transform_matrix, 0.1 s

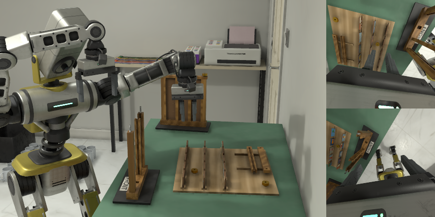R 340 31 371, 0 0 -100, 0 -100 0, 110. L 416 347 247, 4 3 -100, -67 -74 -5, 29. Base. Camera 1604 -609 762, -78 55 -30, 58 81 -1
right matrix: 1.000 -0.001 0.001 0.340 -0.001 -1.000 0.001 0.031 0.001 -0.001 -1.000 0.371; gripper: 0.110
left matrix: 0.742 -0.669 0.039 0.416 -0.670 -0.742 0.026 0.347 0.012 -0.045 -0.999 0.247; gripper: 0.029
base: 0.000 0.000 0.000

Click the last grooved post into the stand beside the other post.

left matrix: 0.746 -0.664 0.051 0.437 -0.666 -0.745 0.038 0.385 0.012 -0.062 -0.998 0.217
